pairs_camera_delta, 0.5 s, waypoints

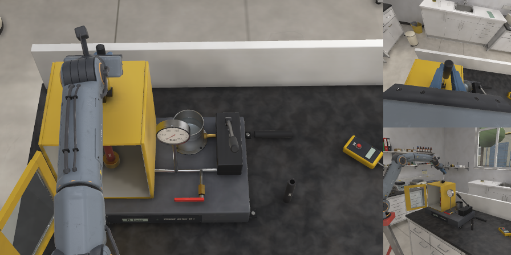R -227 -181 1400, 0 -27 96, 100 -2 -1, 22. Camera 2469, -2 -54 -84

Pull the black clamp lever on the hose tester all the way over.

position x=+0 y=+77 z=-28 rotation rx=+8.7 ry=-0.7 rz=-7.6 grip=-22
